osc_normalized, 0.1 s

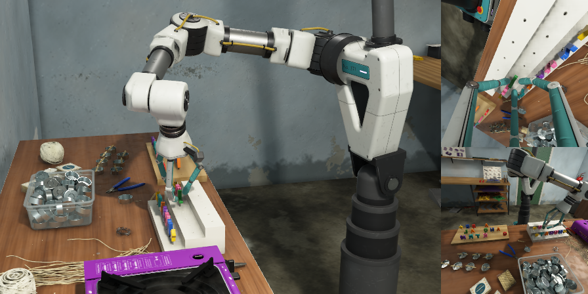R 528 -96 86, -14 -37 -92, 99 -8 -12, 23, tips 0 -18 200, 15 9 200, -16 9 200. Base. Camera 894 1190 647, -33 -89 -31, -94 35 0

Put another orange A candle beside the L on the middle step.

[0.003, 0.003, 0.036, 0.000, 0.000, 0.000, 0.70, 0.000, -0.010, 0.000, 0.012, 0.006, 0.000, -0.013, 0.006, 0.000, 0.000, 0.000, 0.000]
